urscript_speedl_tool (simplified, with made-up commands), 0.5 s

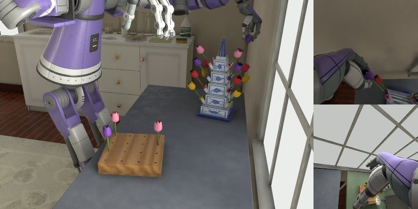R -20 96 594, 0 100 0, 73 0 -68, 96, tips 15 -12 123, 21 106 124, 4 106 125, -13 107 122. L 422 262 1370, -20 97 -14, -96 -23 -19, 22, tips 15 -28 124, 24 -65 126, 6 -64 125, -10 -40 64. Base. Camera 622, 0 40 92, 100 -1 0

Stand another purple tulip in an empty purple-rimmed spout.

right: speedl(in_tool([0.000, 0.000, 0.000, 0.00, 0.00, 0.00]), a=5)
right: rq_move(0)
right: set_thumb([0.000, 0.000, 0.000])
right: set_index([0.000, 0.000, 0.000])
right: set_middle([0.000, 0.000, 0.000])
right: set_ring([0.000, 0.000, 0.000])
left: speedl(in_tool([-0.009, -0.001, 0.059, 0.00, 0.01, -0.03]), a=5)
left: rq_move(203)
left: set_thumb([0.000, 0.000, 0.000])
left: set_index([0.000, 0.000, 0.000])
left: set_middle([0.000, 0.000, 0.000])
left: set_ring([0.000, 0.000, 0.000])
set_base([0.000, 0.000, 0.000])
